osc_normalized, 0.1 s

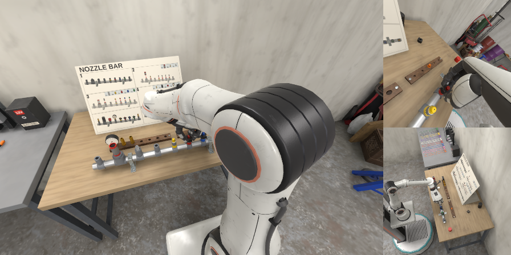R 527 4 110, 1 0 -100, 27 -96 1, 16, tips 9 47 174, 34 82 177, 6 86 178, -14 61 79, -31 59 72. Base. Camera 19 134 681, 69 -20 -70, -28 -96 0

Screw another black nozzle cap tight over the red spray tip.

[-0.004, 0.002, 0.000, 0.003, -0.004, -0.016, 0.99, 0.011, 0.002, -0.001, 0.000, 0.000, 0.000, 0.000, 0.000, 0.000, 0.000, 0.000, 0.000, 0.000, 0.000, 0.000, 0.000, 0.000, 0.000]
